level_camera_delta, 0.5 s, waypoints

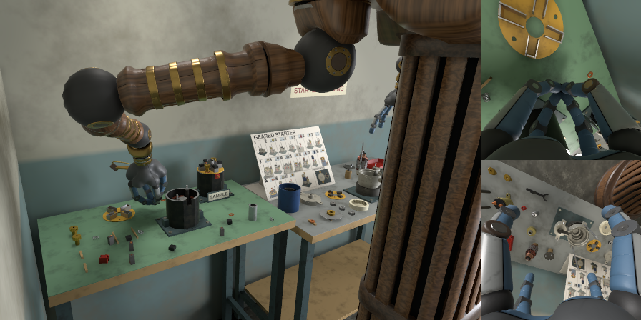R 701 313 1468, 0 100 0, -99 0 -16, 195, tips 0 -110 179, 109 0 179, 0 109 179, -109 0 179. L -302 516 1105, 3 93 36, -64 -26 72, 5, tips 0 13 176, 13 1 177, -1 -11 177, -12 1 177. Base. Camera 1373, 1 31 95, 100 -3 0

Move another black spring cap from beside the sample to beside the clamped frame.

R499500500t500500500i500500500m500500500r500500500 L474527426500500499495t500499499i494499497m501504497r505499498 B500500500
